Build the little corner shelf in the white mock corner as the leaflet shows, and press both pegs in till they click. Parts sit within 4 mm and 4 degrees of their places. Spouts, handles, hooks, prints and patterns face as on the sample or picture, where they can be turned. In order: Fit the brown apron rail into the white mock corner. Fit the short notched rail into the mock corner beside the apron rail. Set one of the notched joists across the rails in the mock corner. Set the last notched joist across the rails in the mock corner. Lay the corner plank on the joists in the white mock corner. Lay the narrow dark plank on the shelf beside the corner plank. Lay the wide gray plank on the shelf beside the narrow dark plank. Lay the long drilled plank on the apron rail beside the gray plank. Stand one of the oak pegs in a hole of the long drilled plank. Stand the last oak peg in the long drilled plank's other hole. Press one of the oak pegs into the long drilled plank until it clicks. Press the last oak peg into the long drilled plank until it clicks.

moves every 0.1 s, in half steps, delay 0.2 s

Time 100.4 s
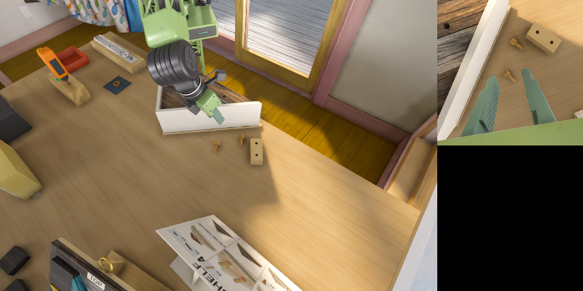C556 R493645371534593513571484431036e453522456

R493578504500454516500
R493560504500466513500
R498542501501478510500
R497522500500488506500
R498506501
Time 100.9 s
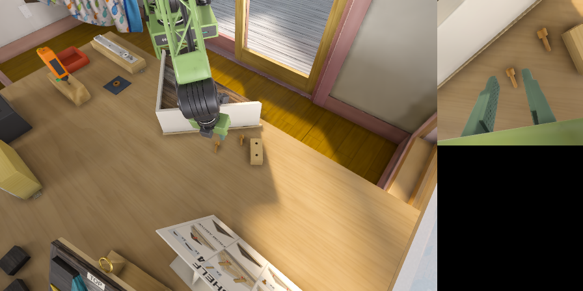C556 R491666370511596525595498468036e462537445

R498500501
hold
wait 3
R498500501
hold
hold
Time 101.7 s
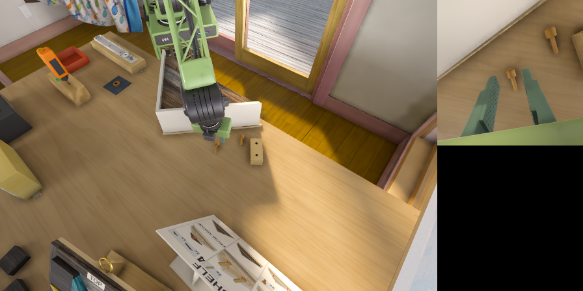C556 R491669370507597525596500473036e463538444

hold
R501512502500498500488
R503526503
R503534503500498500500
R501534504
R500530503
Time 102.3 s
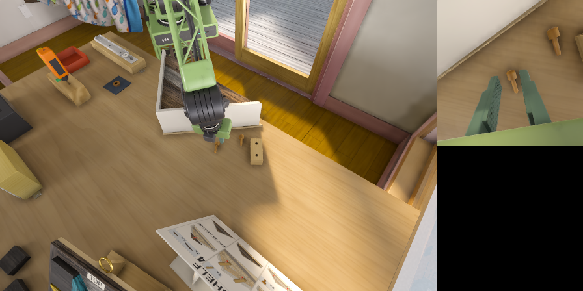C556 R491672371507597525597500474024e464540443

R500524500
R500512500
hold
hold
R500500500500498500483
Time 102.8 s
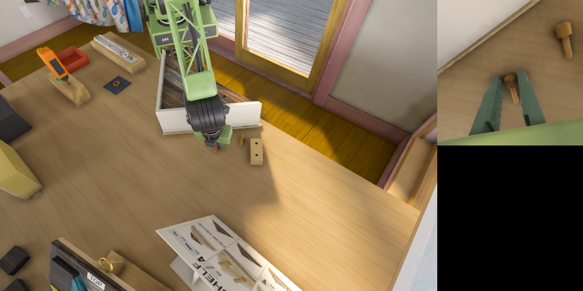C556 R491679371507597525597500475024e464543441

hold
hold
hold
hold
hold
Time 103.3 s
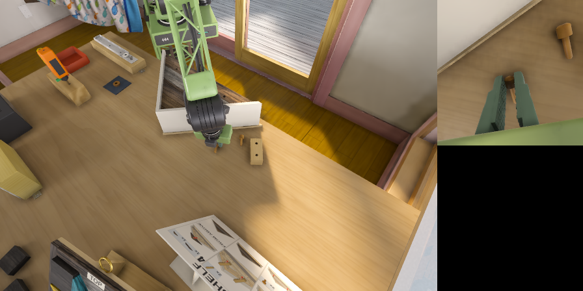C556 R491679371506597525597500475014e464543441

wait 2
R497484497500504500500
R494470492500508500500
R483476480500516500500
R473492468500526500500
R466500460502532499500
R465498459499534498500
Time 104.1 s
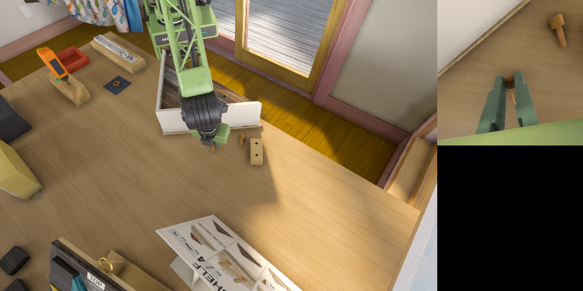C556 R488675368509597524594500466014e462541441

R464500454499534498500
R465500456500534500500
R469502461500532500500
R473502468500526500500
R481508477498518501500
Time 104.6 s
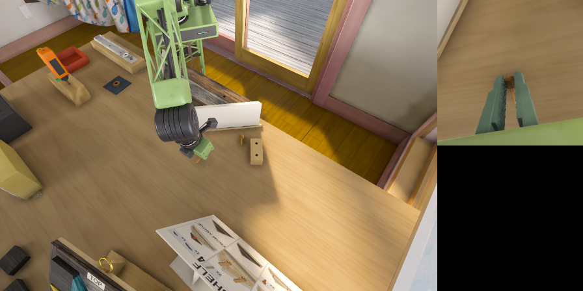C556 R479674356517596521578500438014e453546437

R488516486498510501500
R495520494500506500500
R499520498500502500510
R500512500
hold
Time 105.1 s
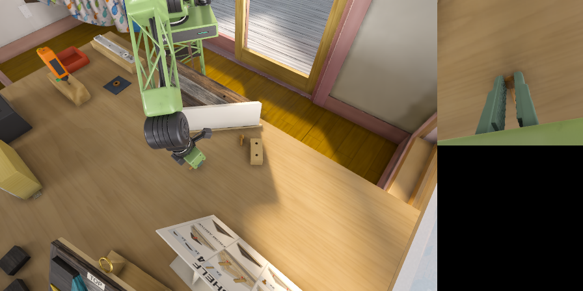C556 R475678352519597518570500428014e450549434

R500500500
hold
hold
hold
hold
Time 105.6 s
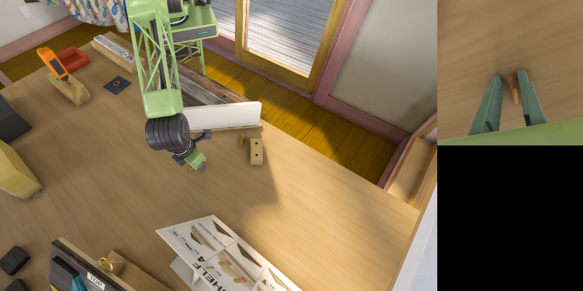C556 R475679352519597518570500429024e450550433

R500482500
R500468500498500501500
R499470498489500509500
R497484497483500517500
R497488497478500524500
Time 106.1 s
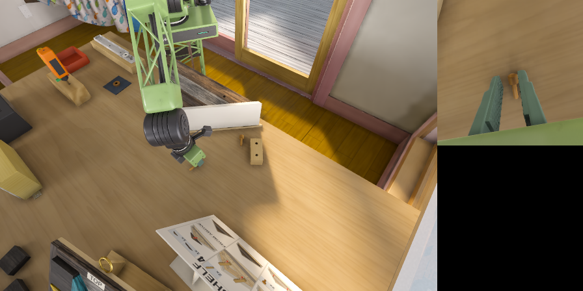C556 R475674352517597516570499429024e450548435

R496492498475500526515
R497492497475500526500
R496492495475500526500
R497494497475500526500
R497490497475500526500
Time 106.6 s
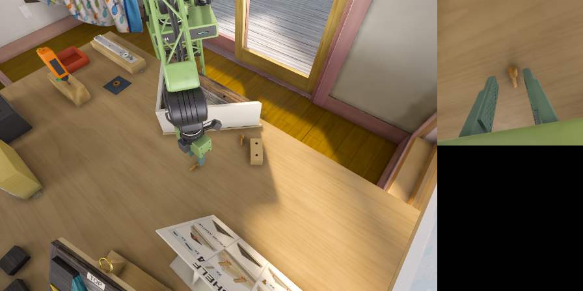C556 R474672351495600495570500429039e457538443

R497488497475500526500
R497490497475500526500
R499490498477500525500
R499490498480500520500
R499492498485500516500
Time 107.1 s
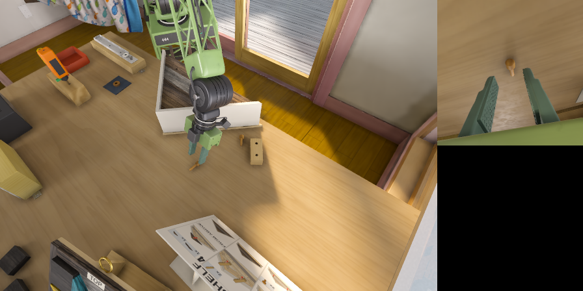C556 R473669350472592472570500429039e466533449

R497494500491500511500
R499498498497500505500
hold
hold
hold
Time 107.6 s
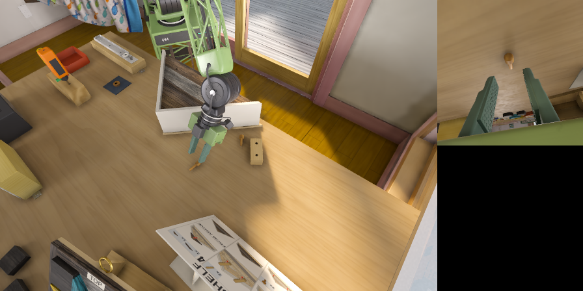C556 R473667350462585463570500429039e471532451

R497514497498502501488
R496528493498504501500
R497536490
R496534493500502500500
R497530497
R499524498
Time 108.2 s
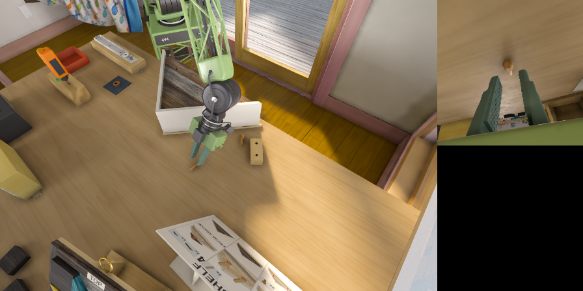C556 R472672348461585463569500428027e471536448

R500512500
hold
hold
R500500500500500500480
hold
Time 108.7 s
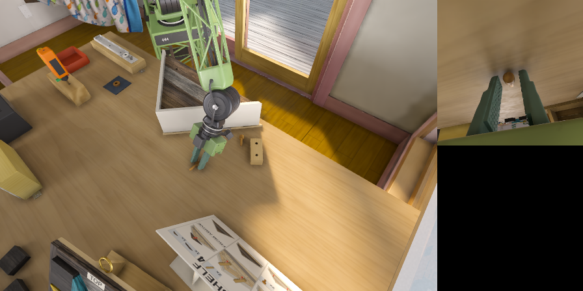C556 R472678348461585464568500427027e472540446

hold
hold
hold
hold
hold
